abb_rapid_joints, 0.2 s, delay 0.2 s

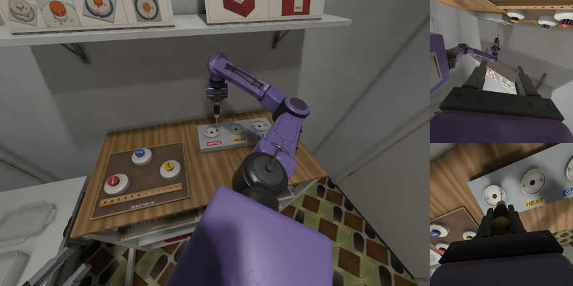R joints 101 101 92 92 -45 -129 -82, 360 -617 212, 0 0 -100, -87 -49 0, 30. L joints 79 73 76 122 14 -47 -103, 396 81 193, 0 -100 -6, 100 0 -1, 60. Torso joints 806. Base. Head -62 49. Camera 86 -69 649, 30 -58 -76, -89 -46 0
T_ROB_R: MoveAbsJ [101.1,101.4,91.9,92.5,-45.4,-128.9,-81.9], vmax, fine, tool0;
T_ROB_R: g_MoveTo 29.9;
T_ROB_L: MoveAbsJ [78.9,73.3,76.0,121.5,14.1,-47.5,-103.0], vmax, fine, tool0;
T_ROB_L: g_MoveTo 60.4;
Set_torso [805.6];
Set_base [0.0,0.0,0.0];
Set_head [-62.5,49.1];

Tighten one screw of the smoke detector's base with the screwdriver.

T_ROB_R: MoveAbsJ [98.1,101.8,94.1,92.6,-45.3,-127.7,-50.7], vmax, fine, tool0;
T_ROB_R: g_MoveTo 20.5;
T_ROB_L: MoveAbsJ [79.0,73.3,76.0,121.5,14.1,-47.4,-103.0], vmax, fine, tool0;
